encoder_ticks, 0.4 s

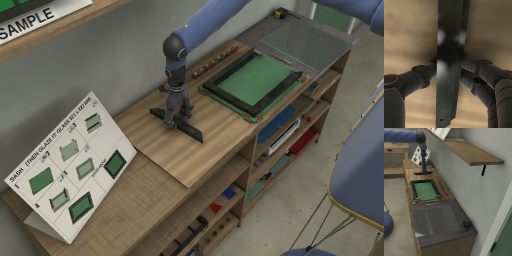R joints 93 19 -118 90 -63 2 -103, 788 -40 36, 0 0 -100, -9 -100 0, 33, tips 0 -26 176, 15 29 178, -15 29 178. Torso joints 828. Base. Camera 163 823 1124, 37 -58 -73, -84 -54 0
3102,2259,706,3071,1335,2073,874,33,0,-26,176,15,29,178,-15,29,178,828,0,0,2048

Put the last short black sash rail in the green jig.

3104,2259,707,3072,1334,2074,874,18,0,-4,167,15,9,172,-15,9,172,828,0,0,2048
